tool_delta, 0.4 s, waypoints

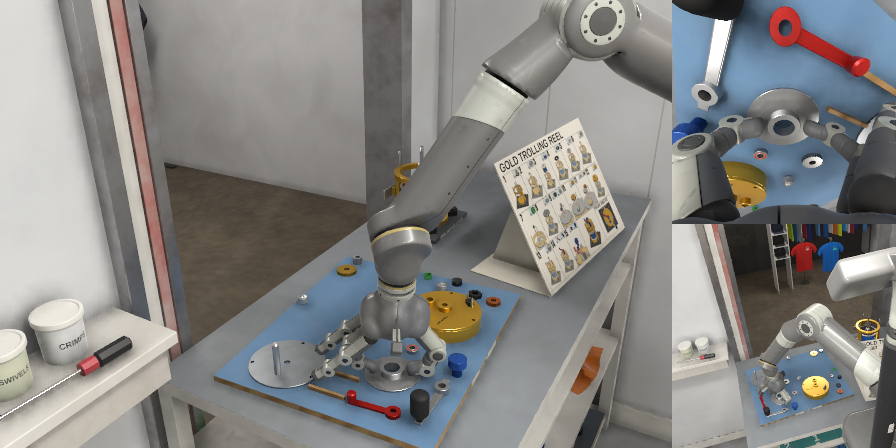R 67 701 921, -3 99 15, -99 -5 10, 47, tips 0 -36 157, 30 123 158, 0 34 160, -30 125 156. Base. Camera 1522, -2 41 91, 100 4 0

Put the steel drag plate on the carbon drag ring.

R500500502500500500489t500506500i500502499m500494500r500499500 B500500500
